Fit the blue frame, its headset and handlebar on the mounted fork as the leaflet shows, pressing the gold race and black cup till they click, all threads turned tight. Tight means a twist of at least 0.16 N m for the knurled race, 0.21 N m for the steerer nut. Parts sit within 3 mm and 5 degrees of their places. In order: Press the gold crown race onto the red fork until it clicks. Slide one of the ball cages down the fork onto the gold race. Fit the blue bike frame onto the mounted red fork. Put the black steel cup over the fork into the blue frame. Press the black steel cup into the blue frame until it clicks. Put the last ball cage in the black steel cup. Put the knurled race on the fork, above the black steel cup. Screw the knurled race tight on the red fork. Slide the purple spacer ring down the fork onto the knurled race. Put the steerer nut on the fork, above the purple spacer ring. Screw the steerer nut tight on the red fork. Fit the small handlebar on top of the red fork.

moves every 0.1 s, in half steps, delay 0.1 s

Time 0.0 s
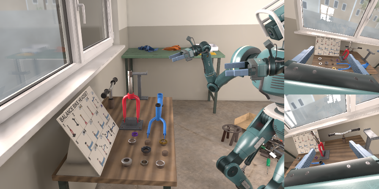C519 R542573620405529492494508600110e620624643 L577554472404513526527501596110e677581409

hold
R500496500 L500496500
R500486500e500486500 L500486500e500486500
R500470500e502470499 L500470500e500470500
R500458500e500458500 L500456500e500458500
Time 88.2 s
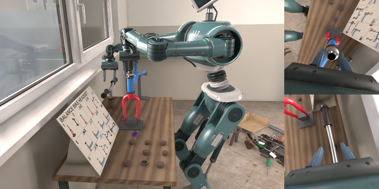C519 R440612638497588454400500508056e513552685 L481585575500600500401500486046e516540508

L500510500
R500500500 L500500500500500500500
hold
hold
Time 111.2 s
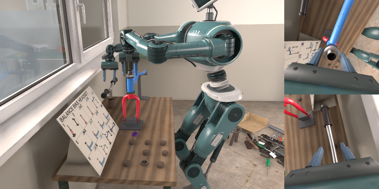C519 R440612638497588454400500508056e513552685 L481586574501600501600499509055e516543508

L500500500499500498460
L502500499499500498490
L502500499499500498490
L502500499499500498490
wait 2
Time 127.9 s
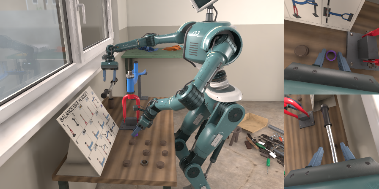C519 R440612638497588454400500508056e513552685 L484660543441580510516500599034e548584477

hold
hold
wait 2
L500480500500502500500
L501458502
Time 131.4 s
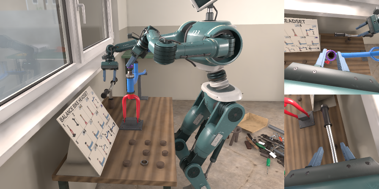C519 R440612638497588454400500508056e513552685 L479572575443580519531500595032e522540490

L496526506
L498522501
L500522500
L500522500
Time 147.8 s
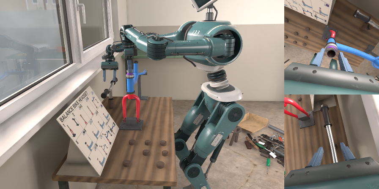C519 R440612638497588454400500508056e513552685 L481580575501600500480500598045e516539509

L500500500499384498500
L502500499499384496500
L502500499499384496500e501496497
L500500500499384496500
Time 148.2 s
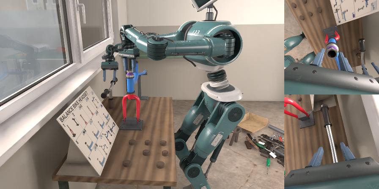C519 R440612638497588454400500508056e513552685 L481580575501600500414501551045e516539509

L500500500497384497500
L500498500497384499500
L500500500497384499500
L500500500499386498500
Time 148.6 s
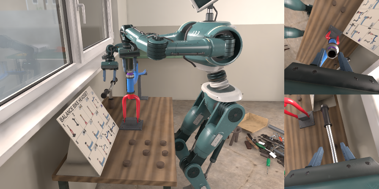C519 R440612638497588454400500508056e513552685 L481580575500600500405500469045e516539509

L500502500499384496500e501496497
L500500500499384496500
L500500500499384496500
L500500500499386498500
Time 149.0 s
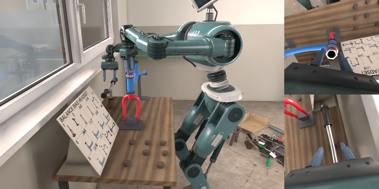C519 R440612638497588454400500508056e513552685 L481580575501600500460501408045e516538509

L500500500497384499500
L500500500497384497500
L500500500499384496500e500496500
L500500500499386496500
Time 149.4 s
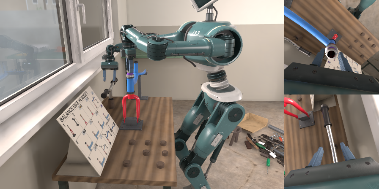C519 R440612638497588454400500508056e513552685 L481580575500600500542500409045e516539509

L502500499499398498500
L502502499499418498500
L500500500499452498500
hold
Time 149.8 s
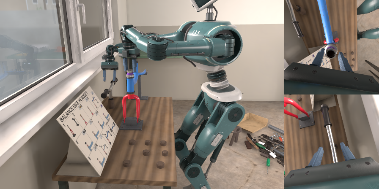C519 R440612638497588454400500508056e513552685 L481581575500600501589500455045e516539508

hold
L500500500500500500500
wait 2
L500500500500500500460
L500500500500500500460
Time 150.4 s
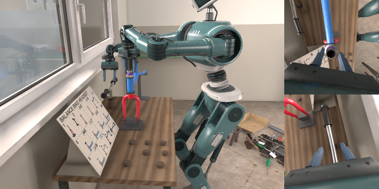C519 R440612638497588454400500508056e513552685 L481580575501600500591500458044e516539509

L500500500500500500460
hold
hold
hold
L502500499500534500500
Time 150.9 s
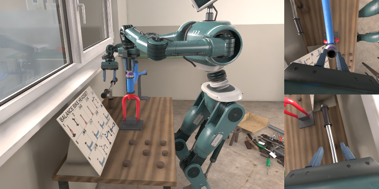C519 R440612638497588454400500508056e513552685 L480580575500600501591500459031e516539509

L504500499501568502500
L504500499501594502500e500494500
L502500499501610502500
L502500499501616504500
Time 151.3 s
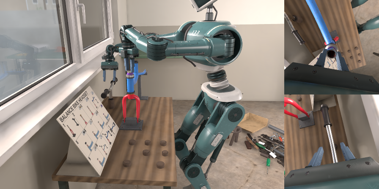C519 R440612638497588453400501508056e513552685 L481581575501600500567499426031e516539509

L502500499503616503500
L502500499503616503500e502498493
Re500502500 L502498499505618502500
L502498499505618502500e500498496
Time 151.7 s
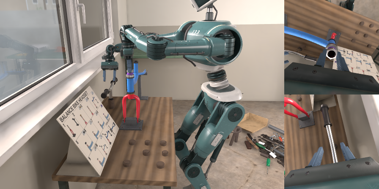C519 R440612638497588453400501508056e513551685 L481581575501600498490498401031e516539510

L502498499505618502500
L502498499504616500500
L502498499504616500500
L502498499503618501500e502496495
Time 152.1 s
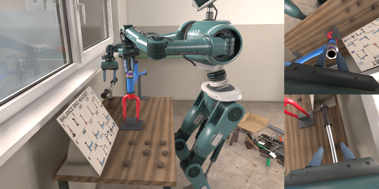C519 R440612638497588454400500508056e513551685 L481581575500600498419499442031e516539510

L502498499504618500500
L502498499504618500500
L502498499504616500500
L502498499503616501500e501496497
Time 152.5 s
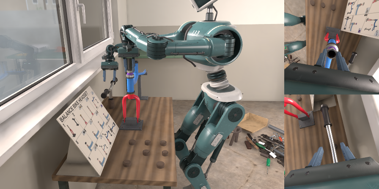C519 R440612638497588454400500508056e513552685 L480581575500600499403500523031e516539509

L502498499503618501500
L504498499503618503500
L504498499505618502500e500498494
L504498499504616500500
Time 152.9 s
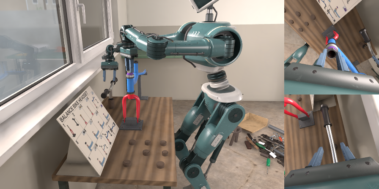C519 R440612638497588453400500508056e513553685 L480581575500600498452502588031e516539509

L504498499504616500500
L504498499504618500500
L504498499504616500500
Re498500501 L504498499504604500500e502498495
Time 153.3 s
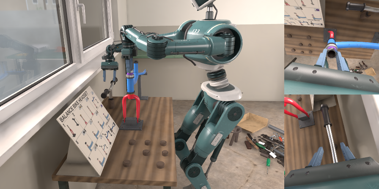C519 R440612638497588453400501508056e513551685 L480581575500600498533502594031e516538509

L504498499504584500500
L504498499502550499500
L504498499502520499500
hold
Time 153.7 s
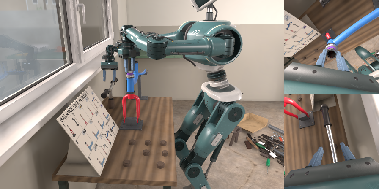C519 R440612638497588453400500508056e513551685 L480581575500600499580501560031e516538509

hold
L502500499500500500500
hold
hold
hold
L500500500
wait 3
L500500500500500500514
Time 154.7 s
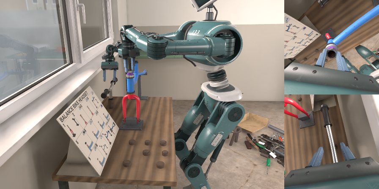C519 R440612638497588454400500508056e513551685 L480581575500600499581501558031e516538509

hold
hold
hold
hold
L502498499502480499500
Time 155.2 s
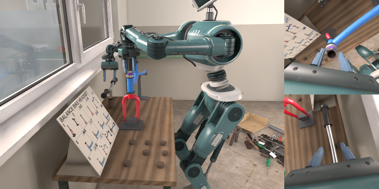C519 R440612638497588454400500508056e513551685 L480581575500600499581501558045e516538509

L504498499501448497500
L502498499499418496500
L500500500499398496500
L500500500499388496500
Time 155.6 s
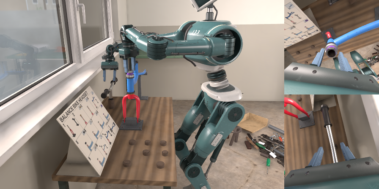C519 R440612638497588454400500508056e513551685 L481580575501600500557500582045e516539509

L501500497499384496500e502496495
L500500500497384497500
L500498500497384497500
L501500502497386497500
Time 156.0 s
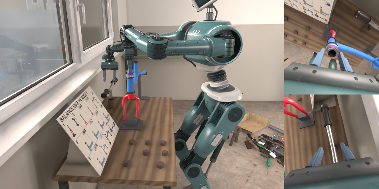C519 R440612638497588454400500508056e513551685 L481580574501600500478500598045e516539509

L500500500499384496500
L500500500499384498500
L500500500497384497500e501498497
L500500500497386497500
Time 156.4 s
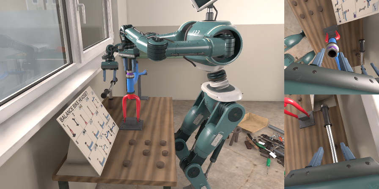C519 R440612638497588454400500508056e513551685 L481580575501600501412501548045e516540509

L500500500497384497500
L500500500499384496500e499500498
L500498500499384496500
L500498500497384497500
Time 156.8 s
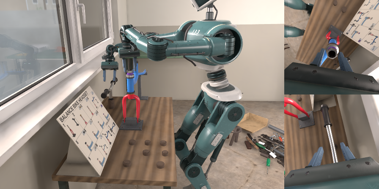C519 R440612638497588454400500508056e513551685 L481580575501600501406501467045e516539509

L500500500497384497500
L500500500497386497500e499498498
L500500500499384496500
L500500500499384496500
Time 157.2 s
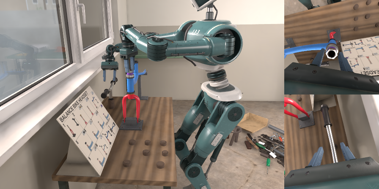C519 R440612638497588454400500508056e513551685 L481580575501600501462501407045e516540509

L500500500499384496500
L500500500497386497500e499498498
L500500500497386497500
L500500500497394497500
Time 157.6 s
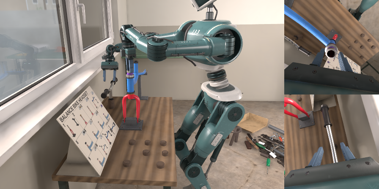C519 R440612638497588454400500508056e513551685 L481580575501600501544500410045e516540509

L500500500499406498500
L500500500499436498500
L500500500500472500500
hold
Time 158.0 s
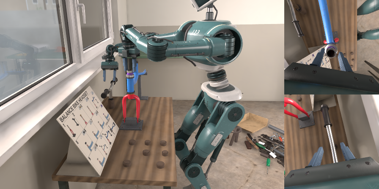C519 R440612638497588454400500508056e513551685 L481580575501600501590500456045e516540509

L500500500500500500500
L500500500500500500460
L500500500500500500460
L500500500500500500461
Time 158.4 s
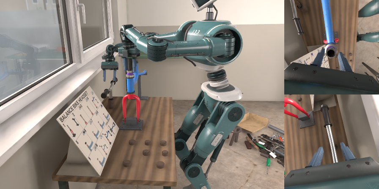C519 R440612638497588454400500508056e513551685 L481580575500600501591500459039e516540509

hold
hold
hold
L502500499500534500500e499494498
L504500499500568500500
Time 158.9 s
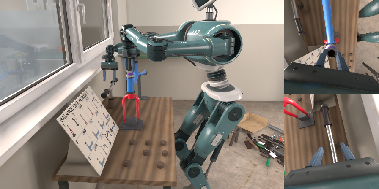C519 R440612638497588454400500508056e513551685 L480580575500600501591500459031e516540509

L504500499500594500500
L504500499503610501500
L504500499503616501500e499498498
L504500499503618503500
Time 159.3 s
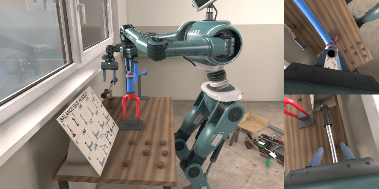C519 R440612638497588453400501508056e513551685 L481580575501600500550499414031e516540509

L502500499503618503500
L502502499504618500500e499498498
L504502499504618500500
L504502499504618500500
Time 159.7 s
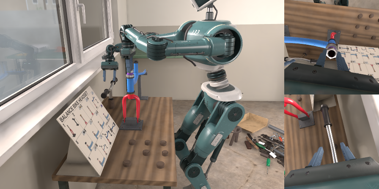C519 R440612638497588454400500508056e513551685 L481580575501600499469499405031e516539510

L504502499504618500500
Re501500502 L504502499503618501500e501498497
L502502499503618501500
L502502499503618501500
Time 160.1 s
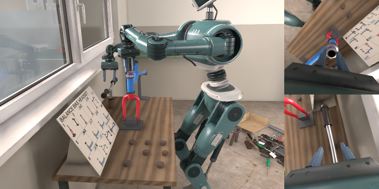C519 R440612638497588454400500508056e513551685 L480580575501600499408500460031e516539510

L504502499504616500500
L504502499504618500500e502500493
L504502499503618503500
L504502499503618503500
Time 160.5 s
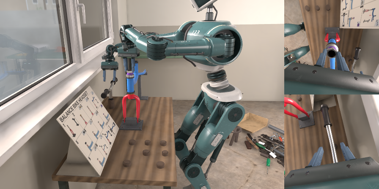C519 R440612638497588454400501508056e513550685 L480580575501600499409501542031e516539510

Re500504500 L504502499504618500500e500500496
L504502499504618500500
L504502499504618500500
L504502499504618500500
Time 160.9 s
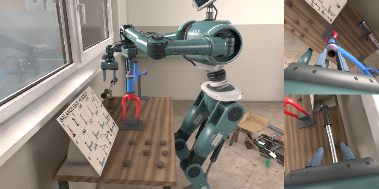C519 R440612638497588453400500508056e513551685 L480580575501600499471501596031e516538510

Re500502500 L504502499505618502500e502498493
L504502499504616500500
L504502499504604500500
L504502499504584499500
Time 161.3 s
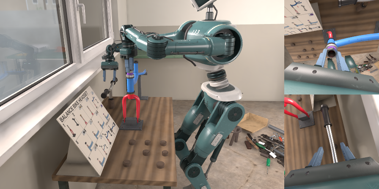C519 R440612638497588453400500508056e513551685 L480580575500600499553501585031e516538509

L504502499502550499500
L504502499502520499500
hold
hold
